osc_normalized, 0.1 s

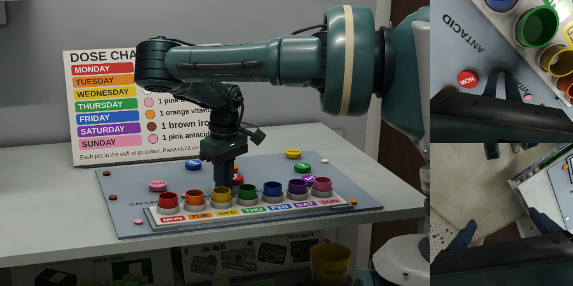R 396 -130 239, 0 0 -100, 0 100 0, 110. L 375 429 24, 0 -1 -100, -79 62 -1, 17. Base. Camera -1117 333 641, 94 7 -32, 8 -100 1

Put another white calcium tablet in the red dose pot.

[0.000, 0.000, 0.000, 0.000, 0.000, 0.000, -1.00, -0.027, 0.021, 0.028, 0.000, 0.000, 0.000, 0.73, 0.000, 0.000, 0.000]
